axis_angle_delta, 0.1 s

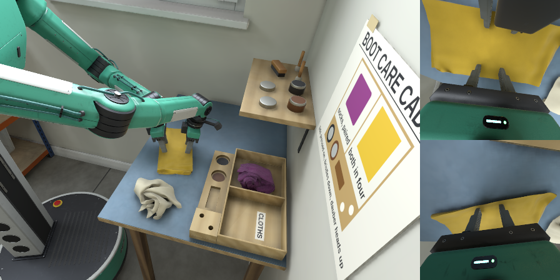R 637 56 19, -19 0 -98, -7 -100 1, 42. L 540 67 21, 18 -1 -98, -6 -100 -1, 42. Base. Camera 577 -695 731, 15 73 -66, 99 -14 7

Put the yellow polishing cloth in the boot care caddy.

right position: 0.0 0.0 -0.1; rotation: -0.13 -0.99 -0.12 0.1
left position: 0.0 0.0 -0.1
base: 0.0 0.0 0.0
